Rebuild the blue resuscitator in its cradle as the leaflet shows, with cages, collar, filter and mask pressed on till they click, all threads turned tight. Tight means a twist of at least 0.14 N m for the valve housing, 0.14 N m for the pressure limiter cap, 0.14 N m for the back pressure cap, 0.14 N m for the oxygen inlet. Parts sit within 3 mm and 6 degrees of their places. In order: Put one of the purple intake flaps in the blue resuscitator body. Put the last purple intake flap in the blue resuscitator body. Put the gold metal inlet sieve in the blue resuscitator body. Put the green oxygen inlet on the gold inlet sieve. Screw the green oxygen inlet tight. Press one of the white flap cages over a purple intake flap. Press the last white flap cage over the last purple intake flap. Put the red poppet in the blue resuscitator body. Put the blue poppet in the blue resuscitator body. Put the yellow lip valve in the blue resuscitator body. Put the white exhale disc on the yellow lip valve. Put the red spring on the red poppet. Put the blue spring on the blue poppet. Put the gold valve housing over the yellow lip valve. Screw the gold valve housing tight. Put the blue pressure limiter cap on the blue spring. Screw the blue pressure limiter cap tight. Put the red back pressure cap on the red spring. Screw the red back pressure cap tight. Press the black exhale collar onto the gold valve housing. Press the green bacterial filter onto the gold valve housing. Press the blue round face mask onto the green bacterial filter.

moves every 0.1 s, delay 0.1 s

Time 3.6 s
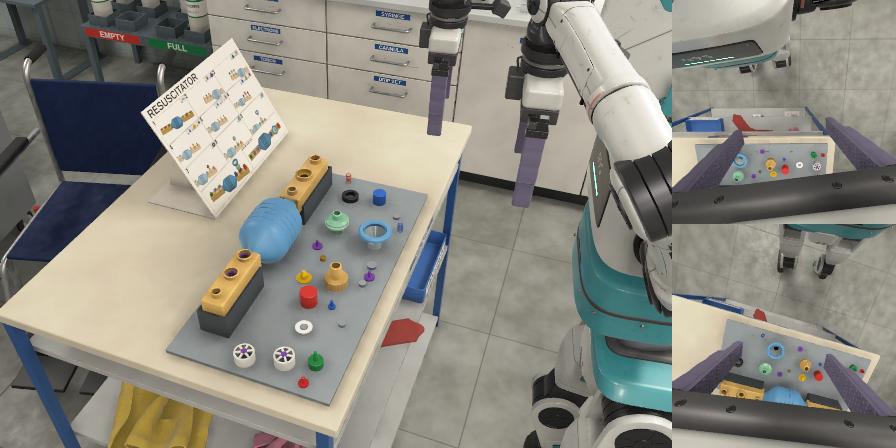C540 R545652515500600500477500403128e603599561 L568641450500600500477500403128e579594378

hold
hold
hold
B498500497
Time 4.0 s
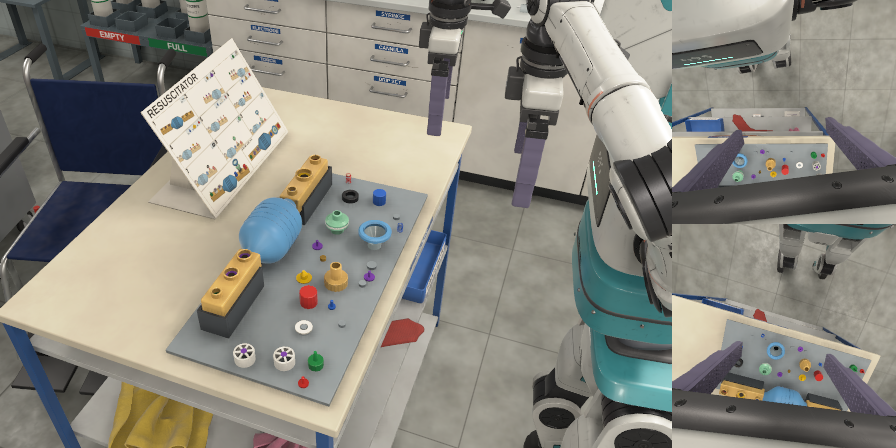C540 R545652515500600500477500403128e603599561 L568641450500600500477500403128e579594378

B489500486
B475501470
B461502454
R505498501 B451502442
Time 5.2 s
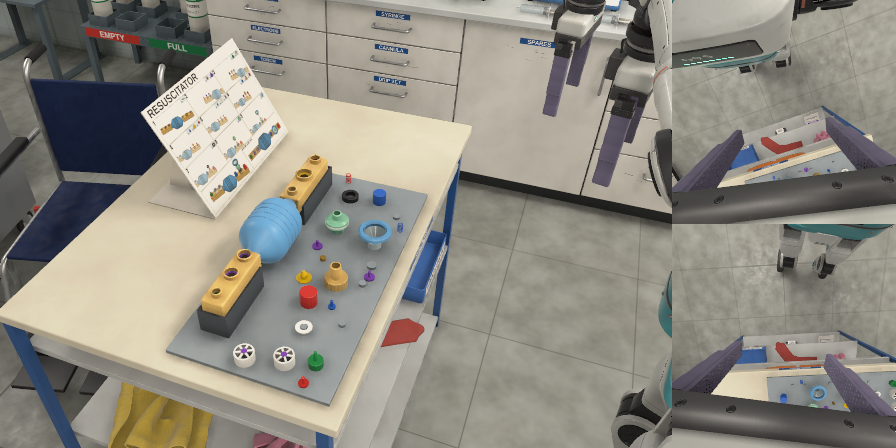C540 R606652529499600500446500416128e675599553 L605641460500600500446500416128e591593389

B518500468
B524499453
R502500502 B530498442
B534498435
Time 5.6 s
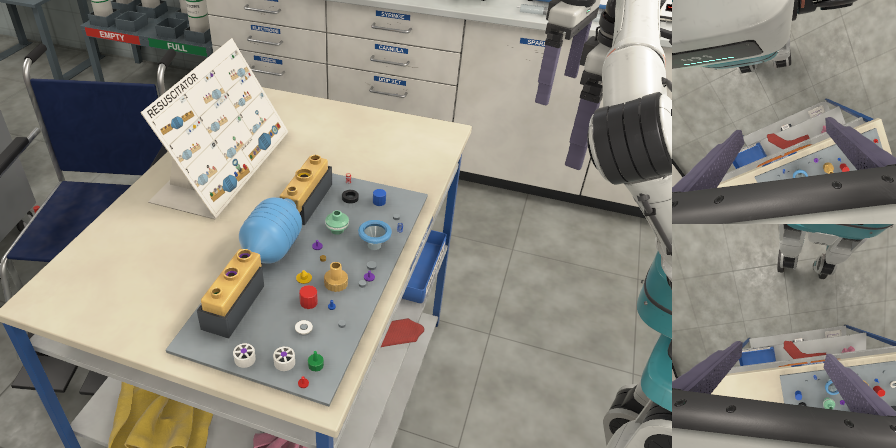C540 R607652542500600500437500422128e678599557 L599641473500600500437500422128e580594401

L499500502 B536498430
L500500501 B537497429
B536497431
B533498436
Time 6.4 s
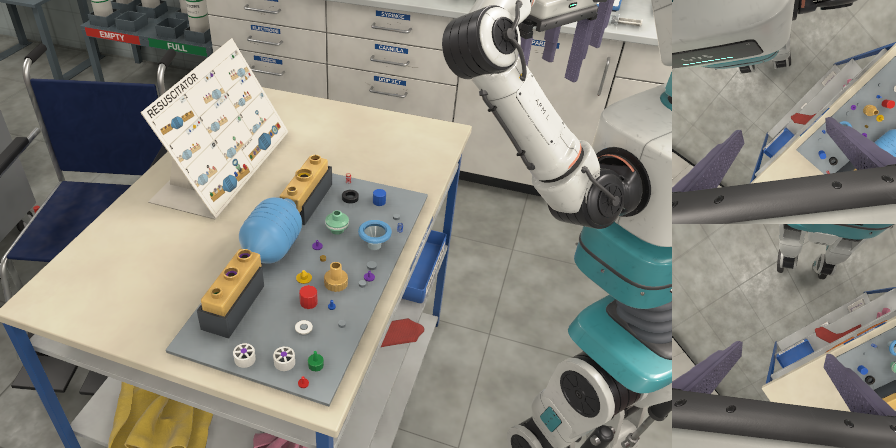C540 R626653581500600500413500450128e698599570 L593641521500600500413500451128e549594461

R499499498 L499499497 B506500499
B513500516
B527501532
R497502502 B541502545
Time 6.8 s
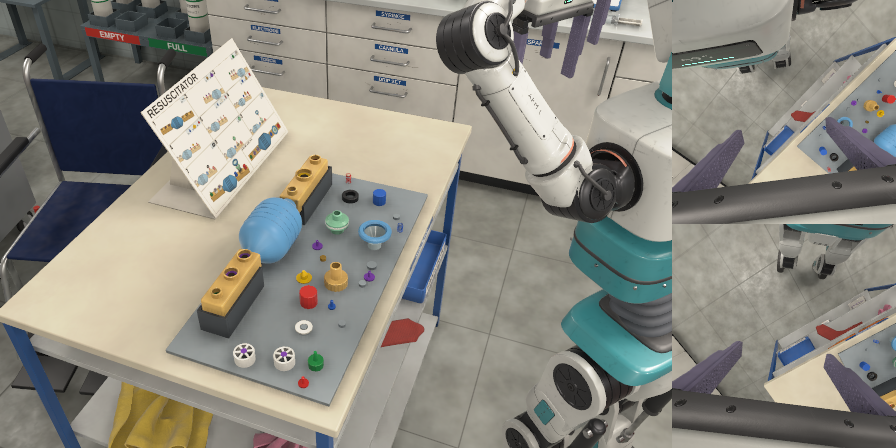C540 R622652584499600500414500449128e697599573 L590641523500600500414500449128e546594466

R496502503 B551502555
R497501501 L498501501 B557503562
B559503565
B557503562
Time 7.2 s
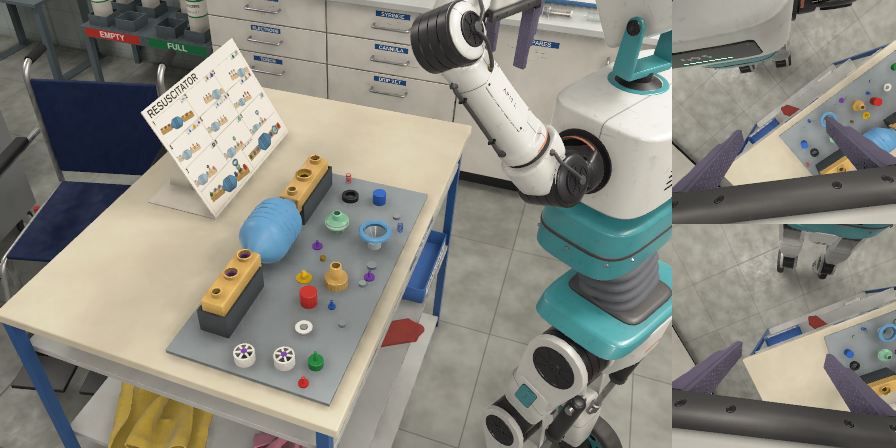C540 R590652597500600500424500435128e669599596 L570641531500600500424500435128e538594466

B551503556
L501500499 B541502546
B529501532
B515501516
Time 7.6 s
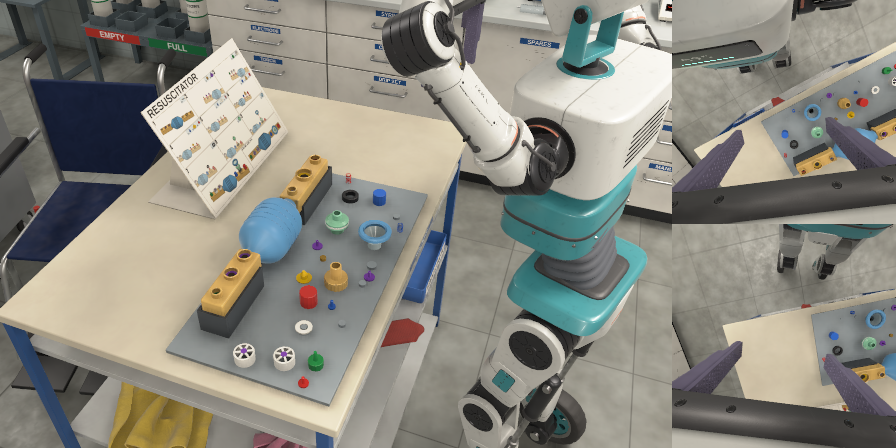C540 R560653603500600500435500424128e635599616 L550642534501600500435500424128e528594465

R504499500 L503499500
hold
hold
hold
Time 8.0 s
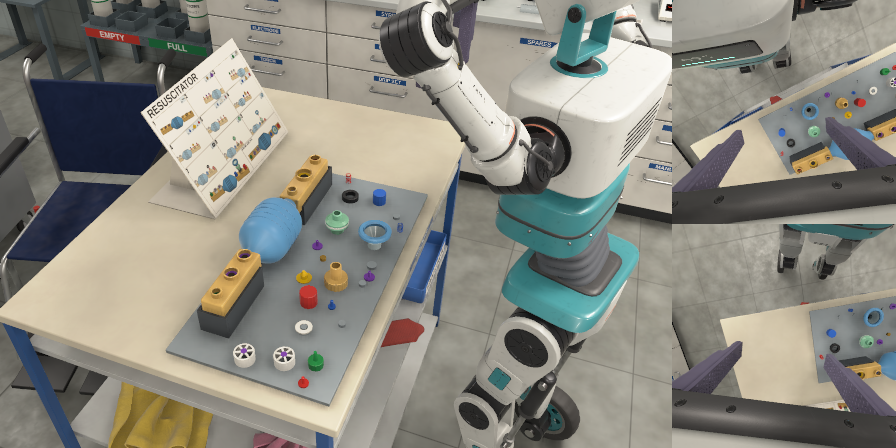C540 R558652603500600500437500423128e629599618 L549641534500600500436500423128e527594465

hold
hold
hold
L497510496500493500460
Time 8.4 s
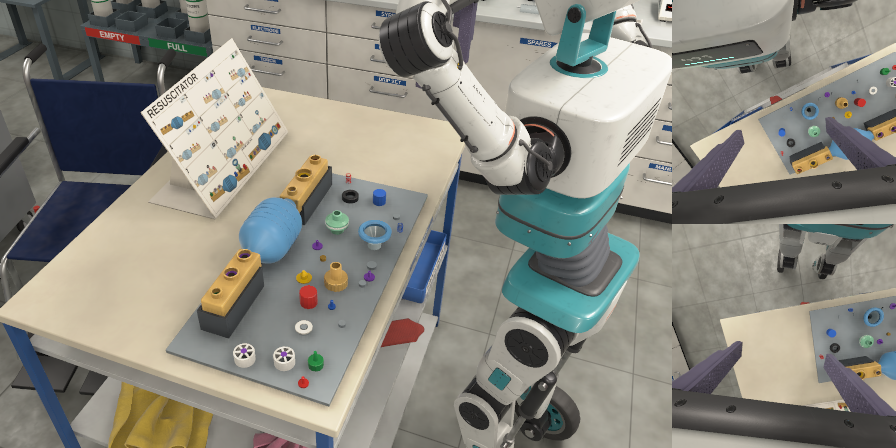C540 R557652603500600500436500423128e630599618 L549641534500600500436500423128e527594465

L492522492500486500460
L487533487500480500460
L485541484500476500500e485519479
L483549481500475500460
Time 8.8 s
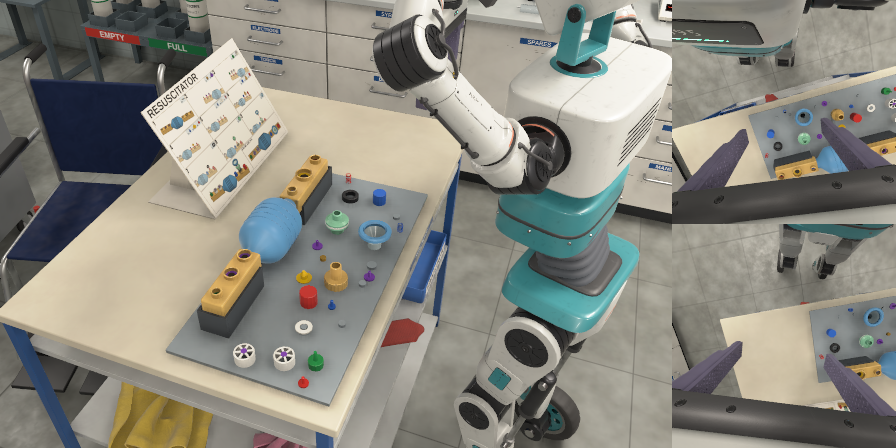C540 R557652603500600500437500423128e630599618 L545652530500600500456500410102e524597460

L480554480500475500460
L479556479500475500460e483531475
L480557478500474500460e483535476
L480557478500474500460e488534476
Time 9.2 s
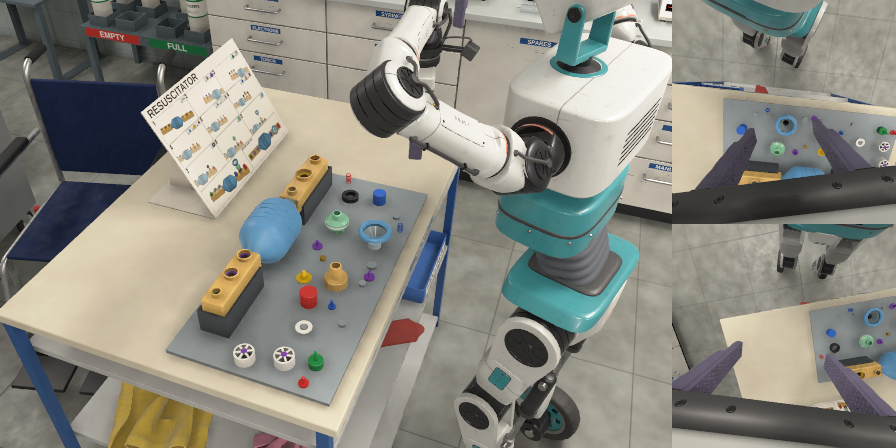C540 R557652603500600500437500423128e630599619 L536676521500600500493500400082e516609450

L480556478500475501460e491535477
L480555478500475501470e490543477
L480556479500475500500e491551477
L480556478500475500500e498550477
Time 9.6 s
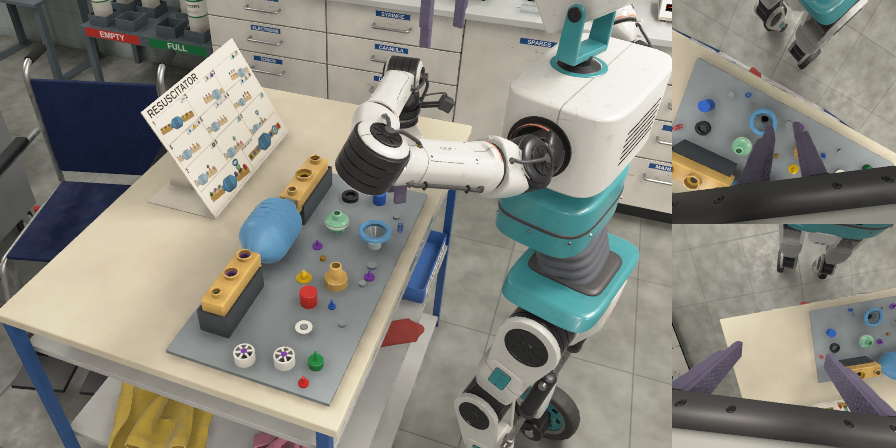C540 R557652603500600500437500423128e630599619 L527701512501600500532500405020e511626440

L480555478500474501500e504546478
L481551480500474501500e508539479
L482546482500475501500e509529484
L486535486499480501500e506519490
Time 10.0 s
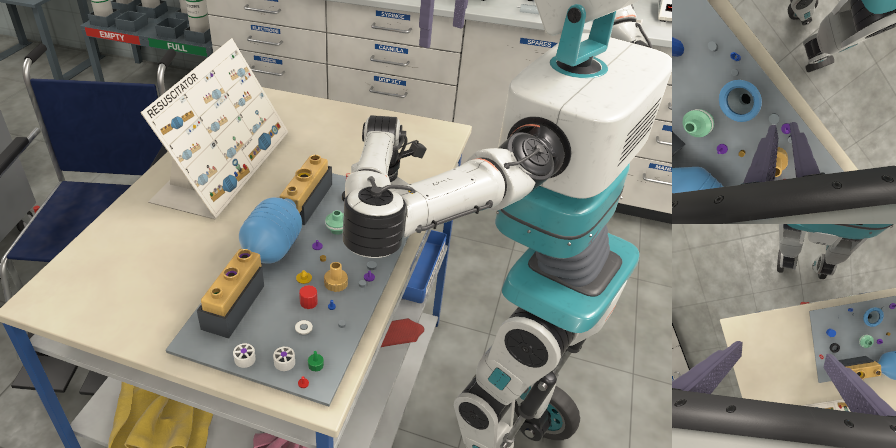C540 R557653603500600500436500423128e630599618 L519725503501600500566500425020e512646429

L491524491500485501500e505510494
L495512496500492501500
L498503499
hold
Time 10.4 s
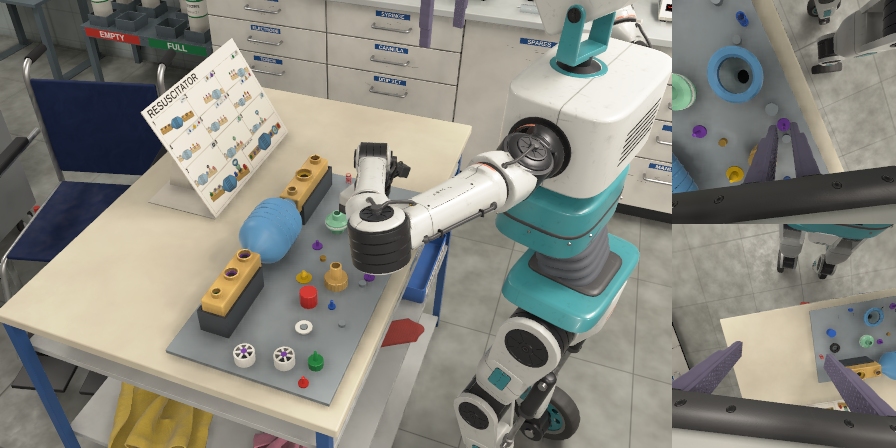C540 R557652603500600500437500423128e630599618 L515734500500600500579500438020e514651426

L500500500500500500500
L500501500
L500508500
L499514499
L499514500
L500510500
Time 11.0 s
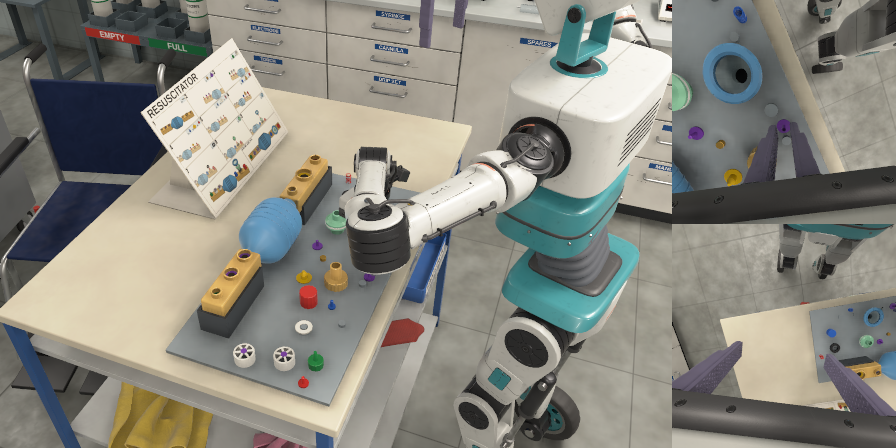C540 R557652603500600500437500423128e630599618 L515738499500600500579500439020e513652427

L501505500
L500502500
hold
L500500500500500500487
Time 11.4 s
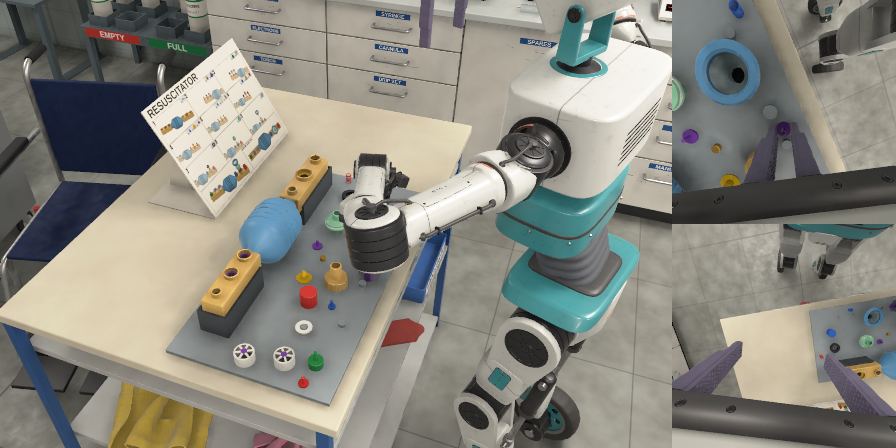C540 R557652603500600500437500423128e630599618 L515740499500600500579500439020e513652427

hold
hold
hold
hold
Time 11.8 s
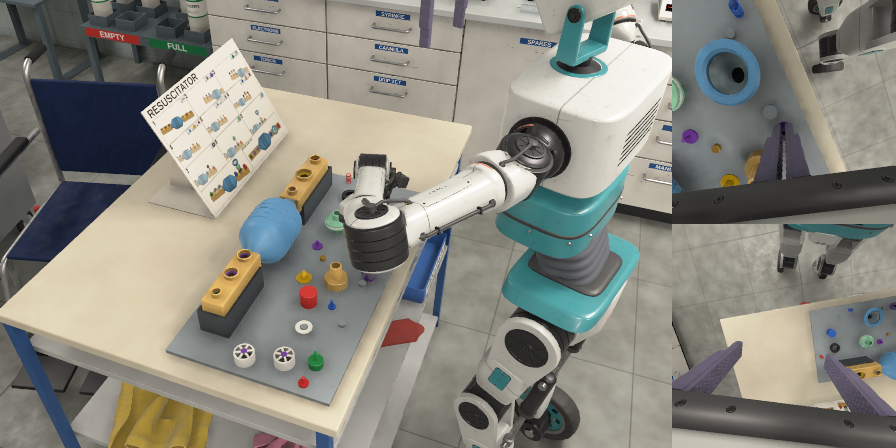C540 R557652603500600500437500423128e630599618 L515740499500600500579500438005e513652427

hold
L500500500500500500497
hold
hold
L500487500500500500507
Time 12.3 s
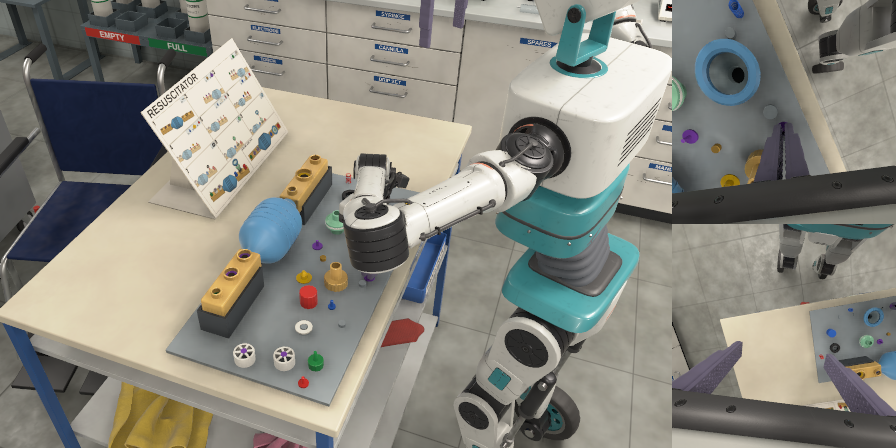C540 R557652603500600500437500423128e630599618 L515740499500600500579500439005e513652427

L498474499
L488468496
L475468493500500500500
L462472489
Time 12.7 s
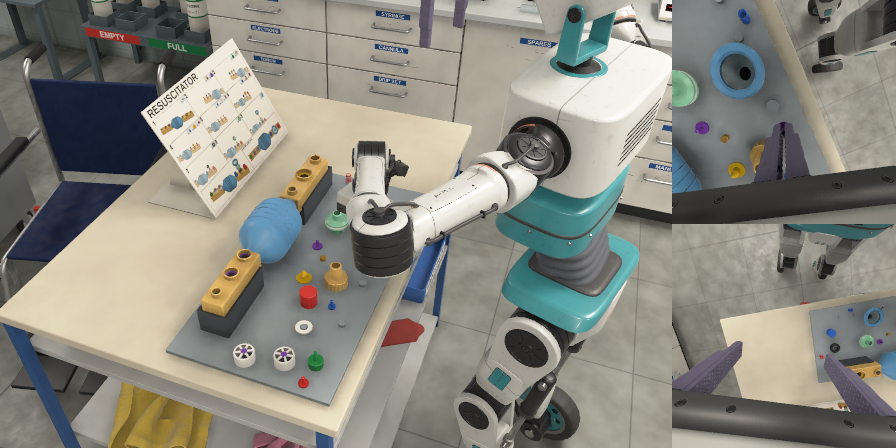C540 R557652603500600500437500423128e630599618 L513731499500600500579500438005e515652424

L452477486
L447481485
L446484484
L446487484
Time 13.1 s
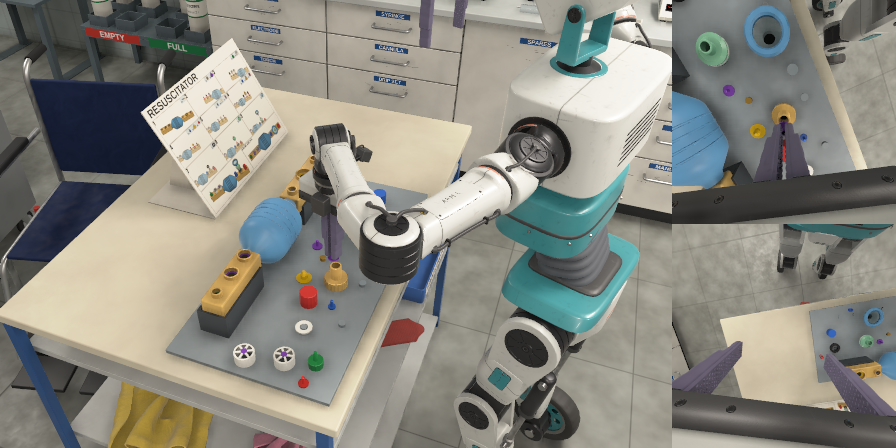C540 R557652603500600500437500423128e630599618 L493720494501600501579500439005e517652422

L445490484
L444492484
L444493484
L448496485
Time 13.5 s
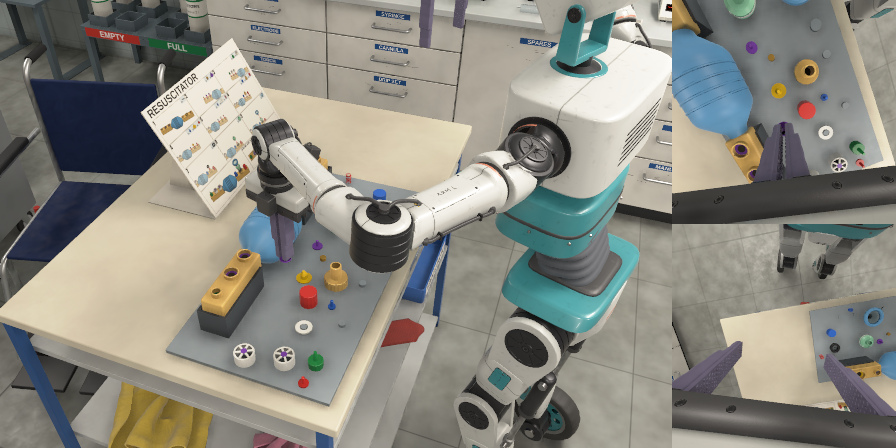C540 R557652603500600500437500423128e630599618 L469715487501600501579499439005e514649427

L453498486
L464501490
L475503494
L487503497
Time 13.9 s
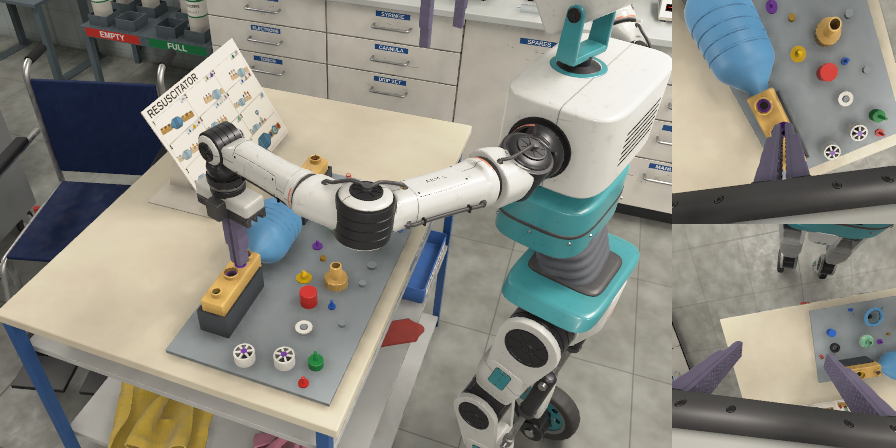C540 R557652603500600500437500423128e630599618 L449714482501600501579500439005e508647435

hold
hold
hold
L499505500
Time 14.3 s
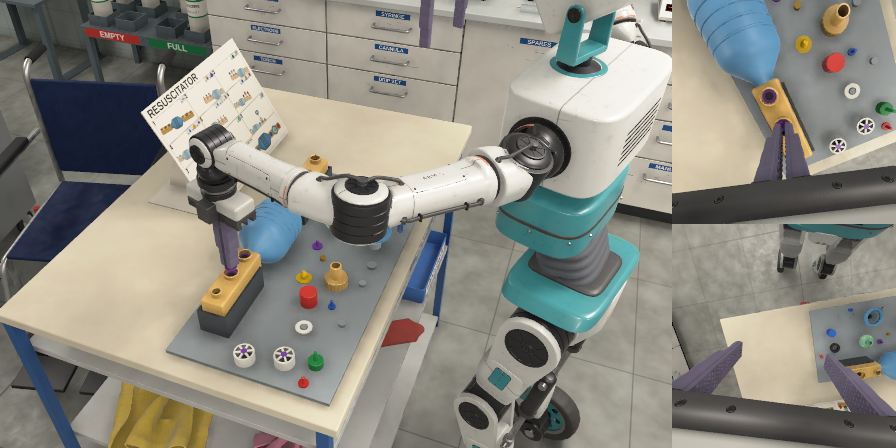C540 R557652603500600500437500423128e630599618 L446715481500600500579500438005e507647437

L499510500e499497502
L499513500e500498501
L500511500e499503500
L501507499
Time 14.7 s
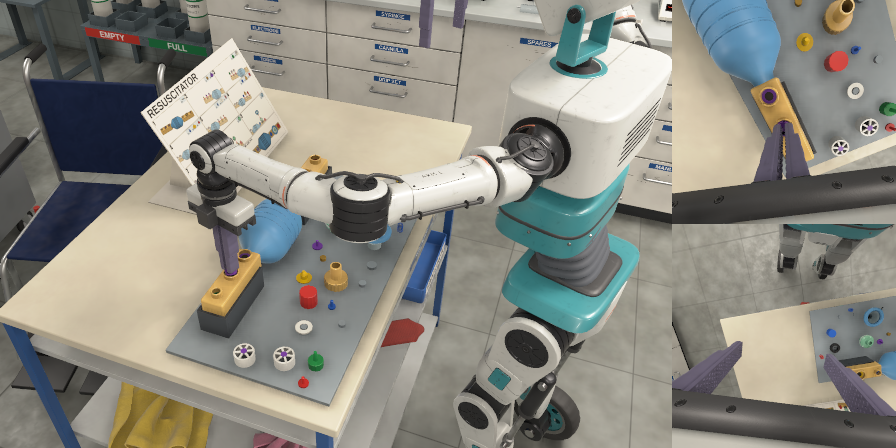C540 R557652603500600500437500423128e630599618 L446718481500600500579500438005e507646437

hold
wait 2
L500500500500500500511
hold
hold
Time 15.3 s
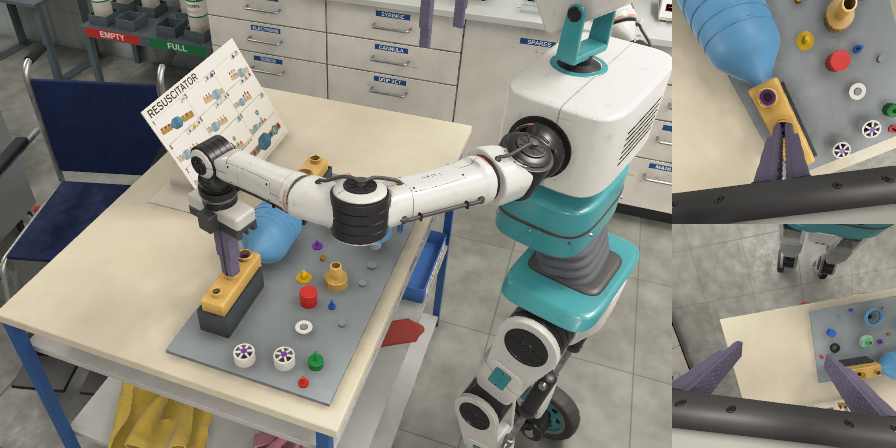C540 R557652603500600500437500423128e630599619 L446720481500600500579500439005e507647437

hold
hold
hold
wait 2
L499487501
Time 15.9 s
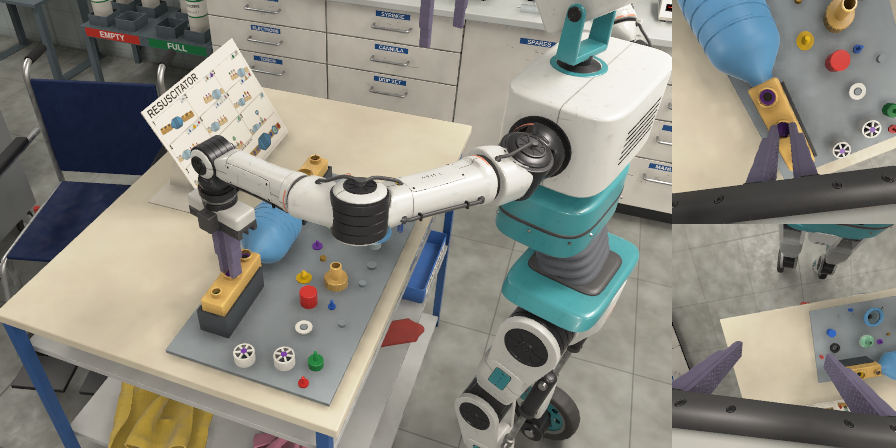C540 R557652603500600500437500423128e630599619 L446720481500600500579500439016e507647437

L501475502500498500500
L510469511500491500500
L521471523500483500504
L531480535500475500500
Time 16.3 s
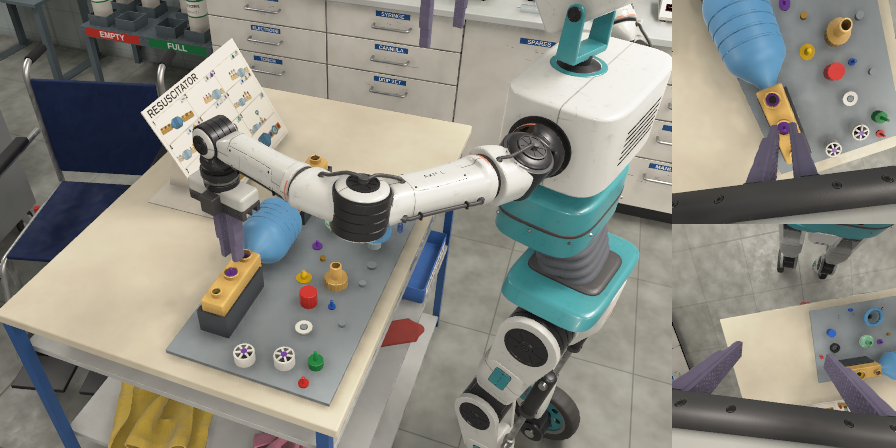C540 R557652603500600500437500423128e630599619 L449709484500600500584501446016e507645437

L538491543500470499500e498491506
L541501546500467499500
L542507547500466499500
L541512546501467499500
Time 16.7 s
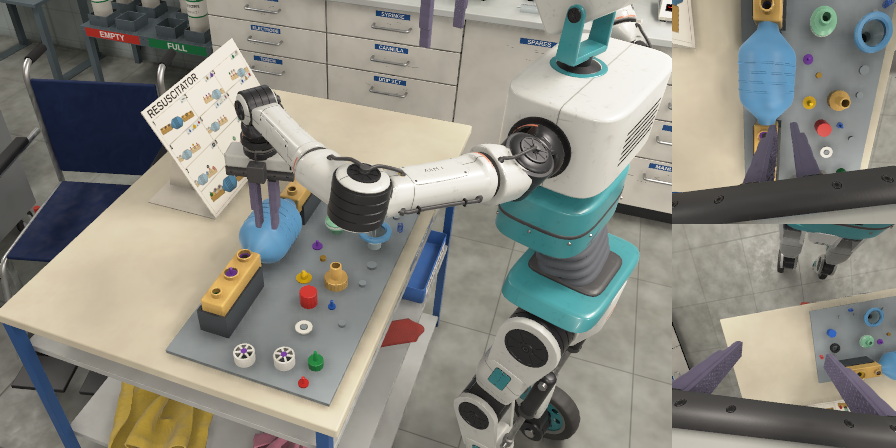C540 R557652603500600500437500423128e630599618 L466706502499600500599501489020e507642439

L540517545501467499500
L536522540501467499500
L529525533501468500500e492498520
L519525522501472500500
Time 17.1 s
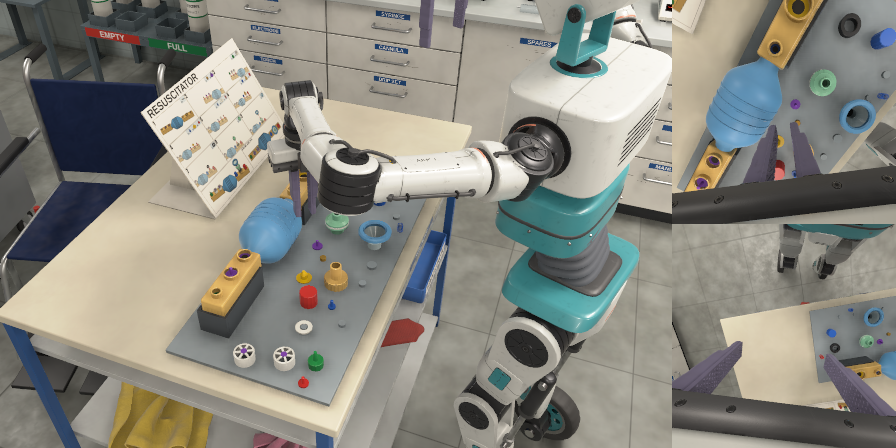C540 R557652603500600500437500423128e630599618 L482714520500600500593500537020e503641447

L510523511501479499500
L504524504501489499500
L501525501
L500523500
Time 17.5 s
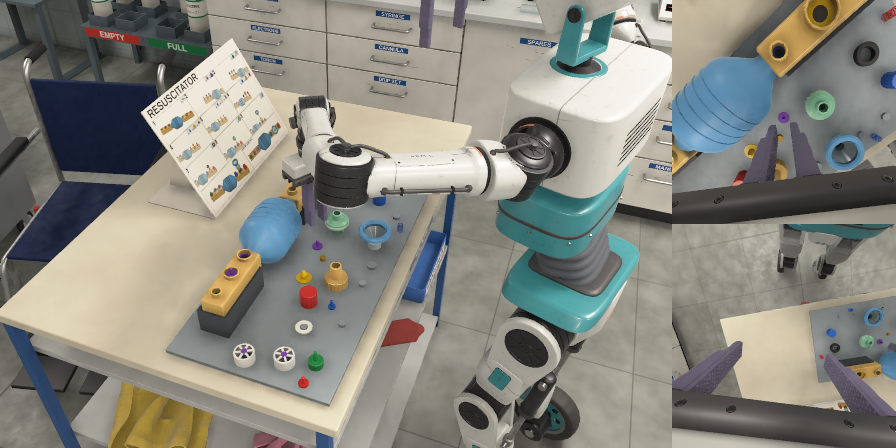C540 R557652603500600500437500423128e630599618 L487725525500600500580500560020e501642452

L499519500500500500500
L500511500
hold
L500500500
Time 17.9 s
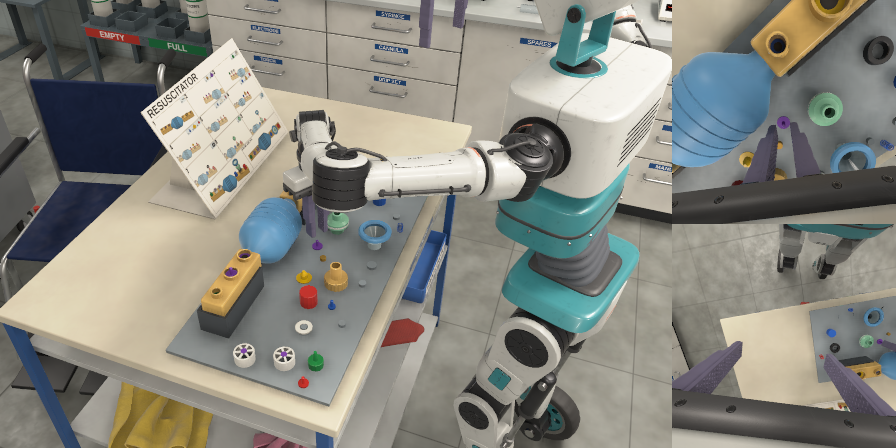C540 R557652603500600500437500423128e630599618 L487732525500600500580500560020e500645453

hold
L500502500
L500511499
L500520499
L499520500
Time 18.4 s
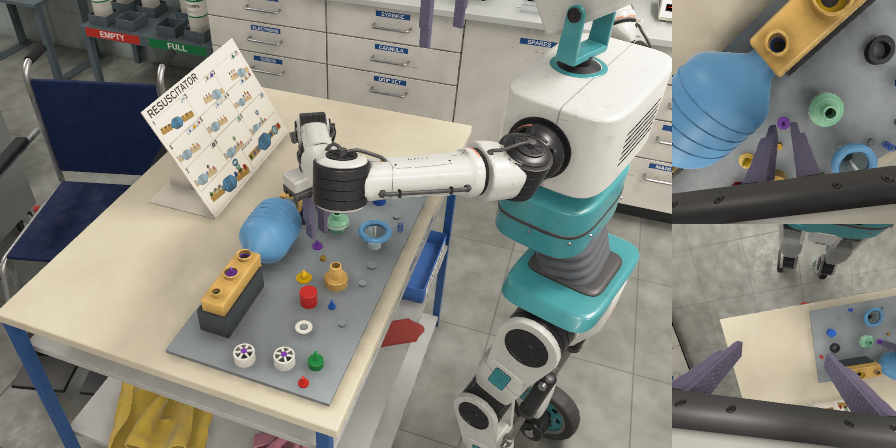C540 R557652603500600500437500423128e630599618 L487734525500600500580500560020e500646453

L499515500
L500507500
L501502500
hold
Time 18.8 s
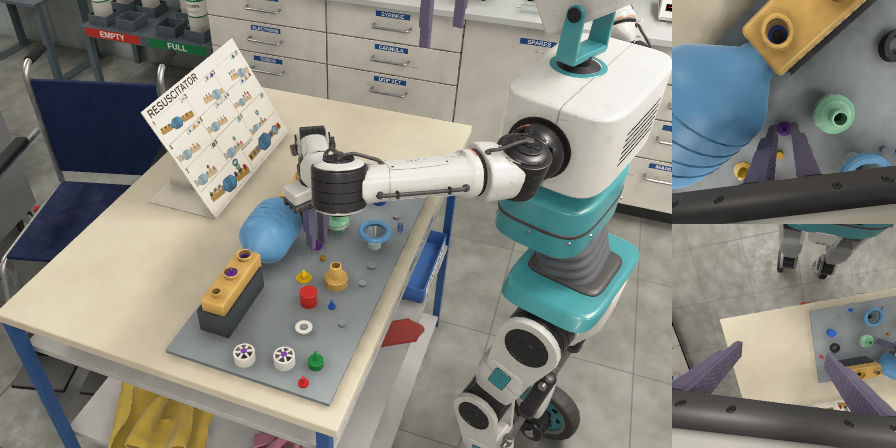C540 R557652603500600500437500423128e630599618 L486740525501600500580500560020e499648455

L500500500500500500486
hold
hold
hold
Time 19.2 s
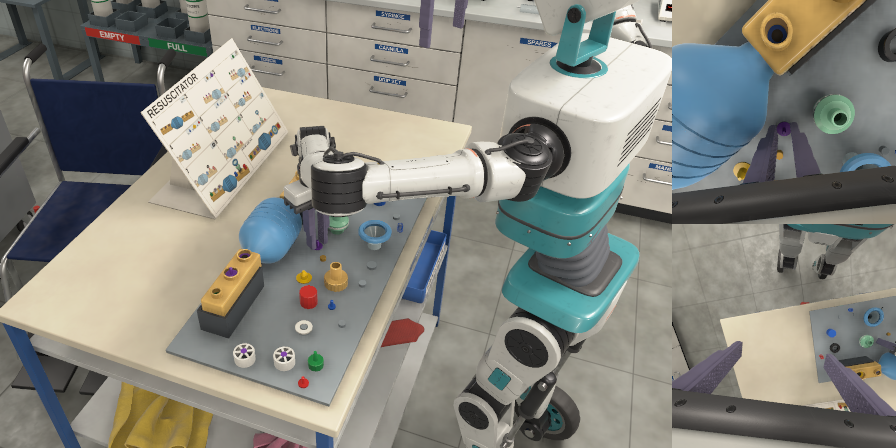C540 R557652603500600500437500423128e630599618 L486740525500600500580500560014e499648455

hold
hold
L500487500e501492499
L500473500
L499462498500498500500
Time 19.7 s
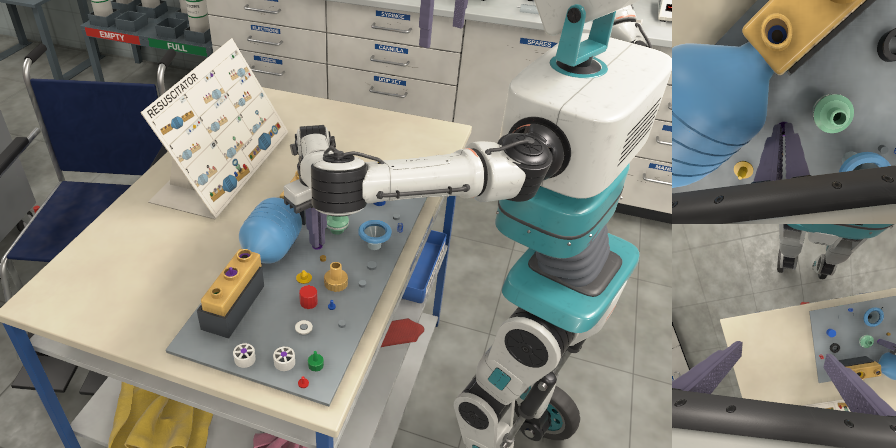C540 R557652603500600500437500423128e630599618 L486738525500600500580500560005e500647454

L496455496500496500500
L488450490500494500500
L481449482499493500500
L471459473499492500500e508489486
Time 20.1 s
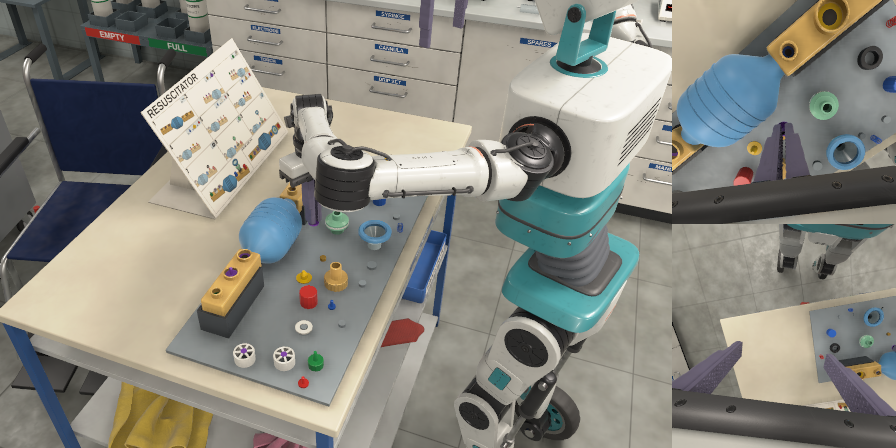C540 R557652603500600500437500423128e630599619 L484719523500600501577500564005e502642450

L462473467500492499500
L457490462500492499500
L456503460499493500500
L459512463499493501500
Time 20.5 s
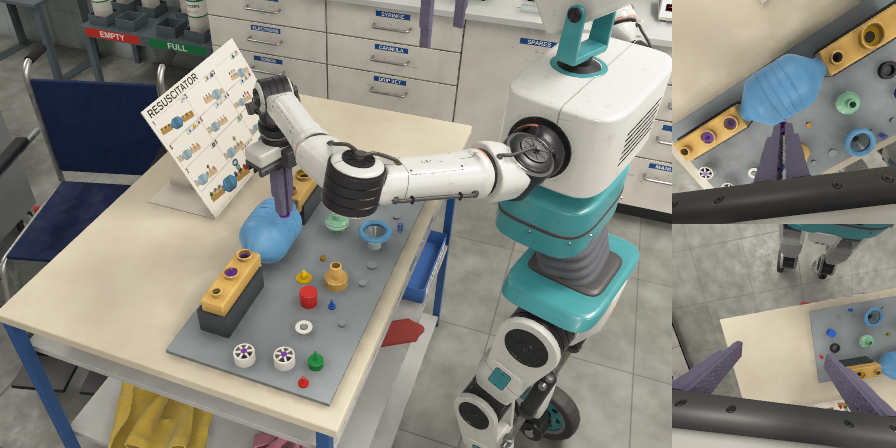C540 R557652603500600500437500423128e630599618 L468706509501600501569499573005e505640443

L465516469499493501500
L474517477499494501500
L483515485499495501500
L492509493
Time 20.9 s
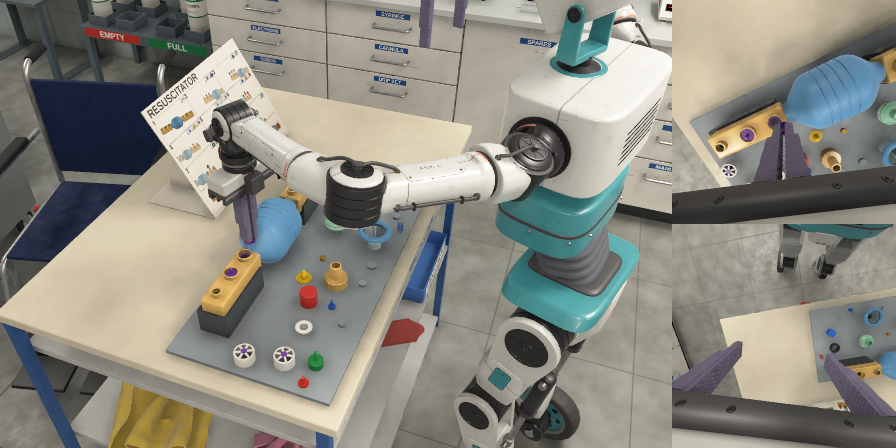C540 R557652603500600500437500423128e630599618 L453712496501600500561499579005e505643442

hold
hold
hold
hold
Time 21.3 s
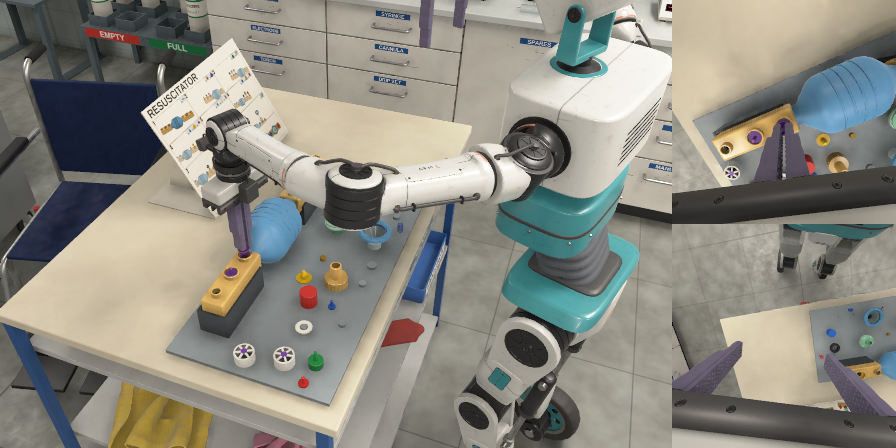C540 R557652603500600500437500423128e630599618 L451715494500600500559500581005e505644442

L500505500
L500510500
L500512499
L500511499
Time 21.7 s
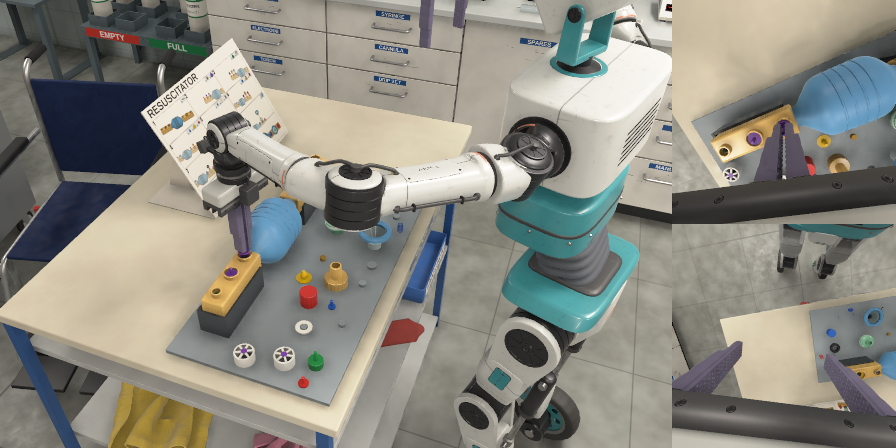C540 R557652603500600500437500423128e630599618 L451717494500600500559500581005e505645442

L500506500
hold
hold
L500500500500500500511
hold
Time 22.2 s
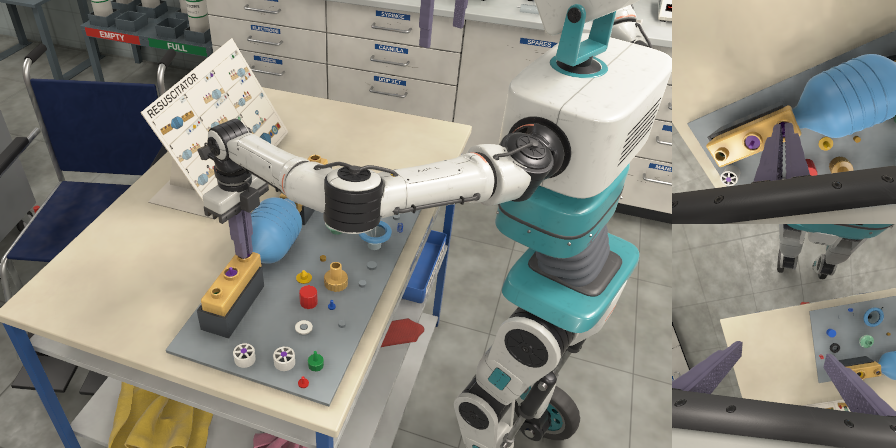C540 R557652603500600500437500423128e630599618 L451720494500600500559500581005e505646442

hold
hold
hold
hold
hold
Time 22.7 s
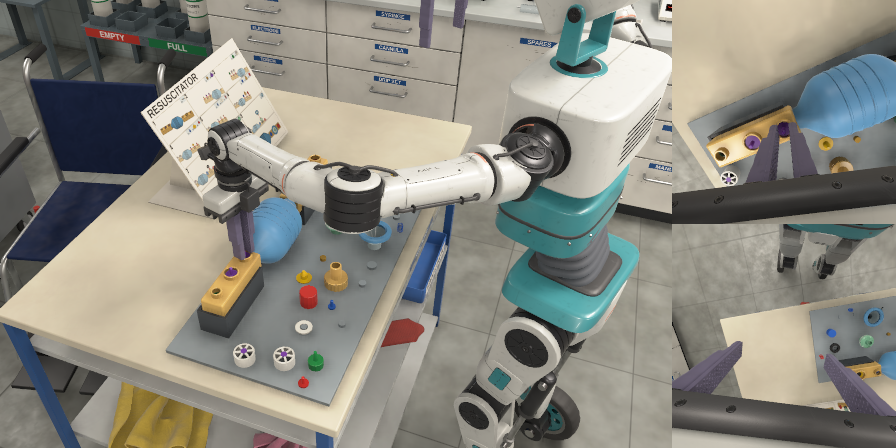C540 R557652603500600500437500423128e630599618 L451720494500600500559500581016e505646442

hold
L500494500
L502486501
L510480505e503490497
L520477511500500500511e504491495
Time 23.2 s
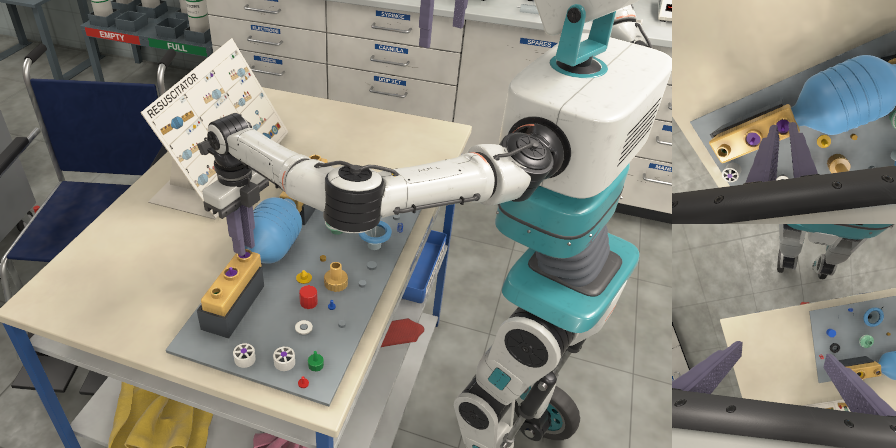C540 R557652603500600500437500423128e630599618 L452716494500600500559500581016e505645441

L535481519e505495492
L546489525
L550499528
L550511527
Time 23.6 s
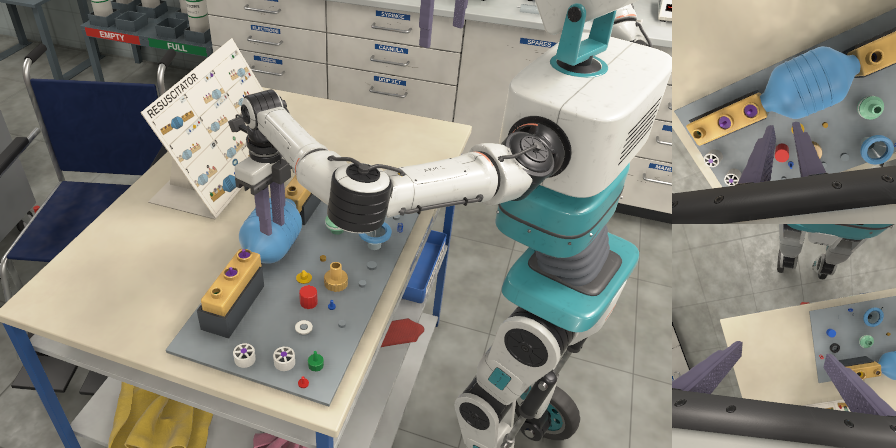C540 R557652603500600500437500423128e630599619 L468709503499600500559501581027e507642438

L546526525
L539537521
L527544515e495506507
L517544509501500499500e495505509
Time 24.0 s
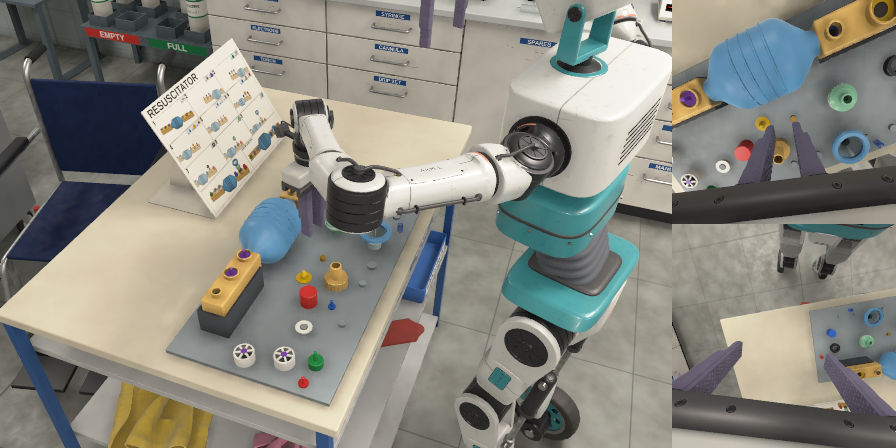C540 R557652603500600500437500423128e630599619 L487721512499600499559501581027e506644440

L508536505e496507506
L503526502
L501514501
L500504500
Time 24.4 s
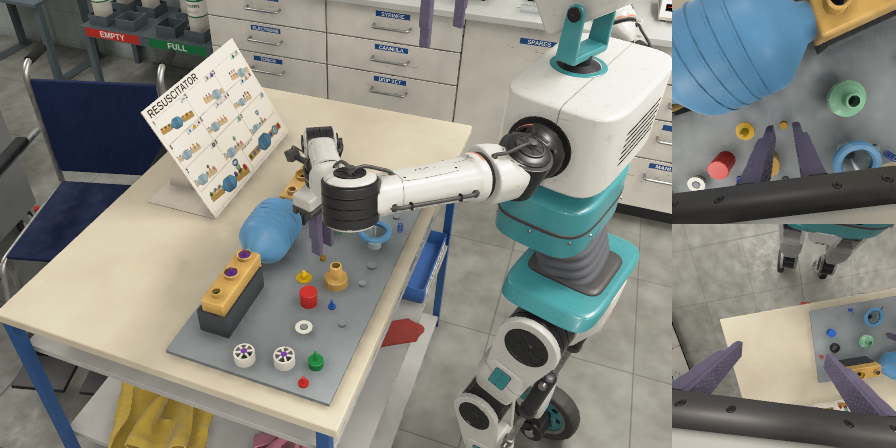C540 R557652603500600500437500423128e630599618 L490735514500600500559500581027e504647443

hold
hold
L500507500
L500515499
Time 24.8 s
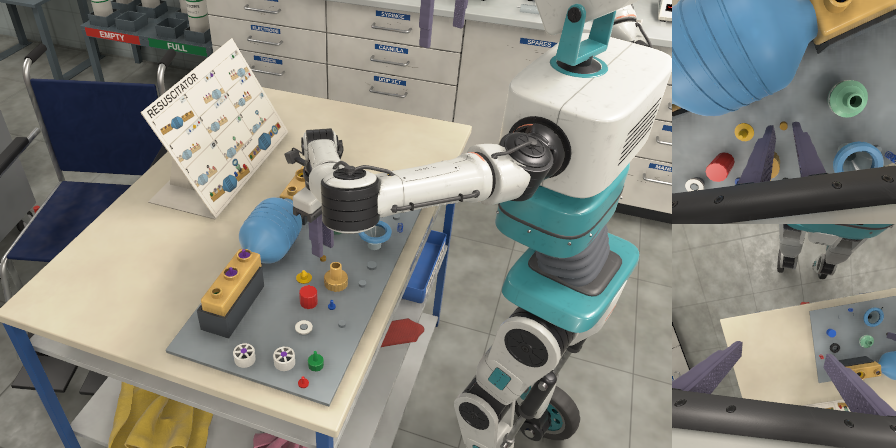C540 R557652603500600500437500423128e630599618 L490736514500600500559500581027e504647443

L500515499
L500510500
L500505500
hold
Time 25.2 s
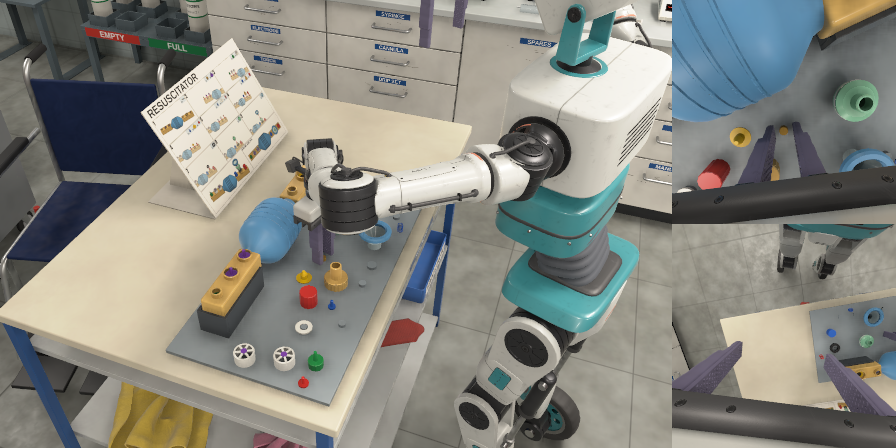C540 R557652603500600500437500423128e630599618 L490741514500600500559500581027e503649444

hold
L500500500500500500483
hold
hold
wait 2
